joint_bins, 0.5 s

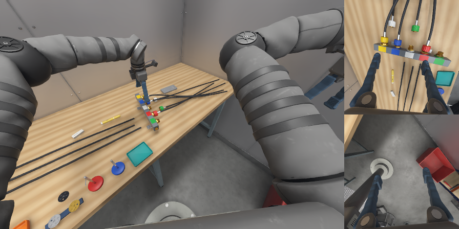R joints 106 -10 73 107 23 129 31, 351 -531 310, 0 0 -100, 0 -100 0, 124. L joints 110 13 -117 65 -99 90 -47, 683 109 181, 16 8 -98, -90 -40 -18, 124. Camera 100 -8 578, 69 -7 -72, -10 -99 0

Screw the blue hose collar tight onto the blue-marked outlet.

done
